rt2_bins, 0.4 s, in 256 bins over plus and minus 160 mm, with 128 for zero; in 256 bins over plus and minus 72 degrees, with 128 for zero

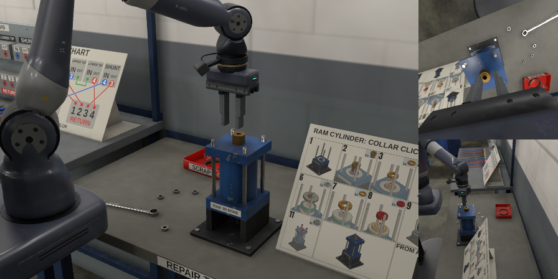R 398 -271 285, 0 0 -100, 2 100 0, 28. Base. Camera -528 -850 665, 77 53 -36, 57 -82 -2

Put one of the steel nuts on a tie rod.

0 94 180 126 128 128 120 191 128 128 128
